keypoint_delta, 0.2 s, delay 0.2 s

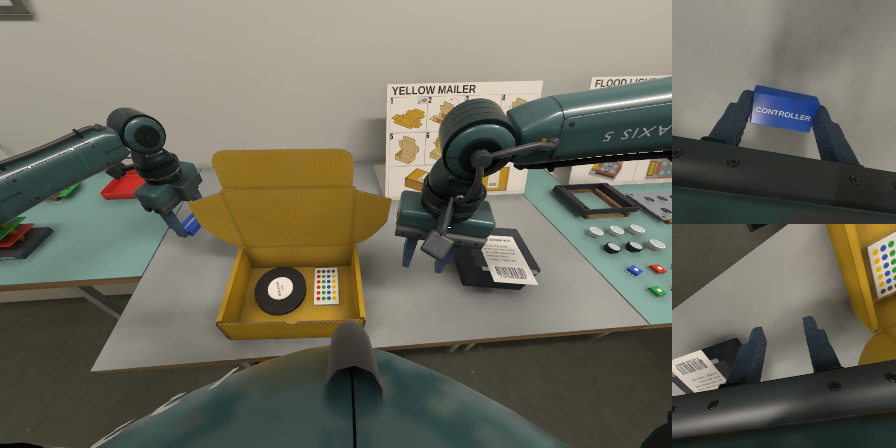R 141 323 231, 1 100 0, -97 1 23, 40. L -324 387 387, 0 100 1, 25 -1 97, 61. Base. Head 3 46. Camera 1262, 0 72 70, 100 0 0

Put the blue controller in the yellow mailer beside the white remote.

R500500500 L474453423512500480486499517 B500500500 E500500
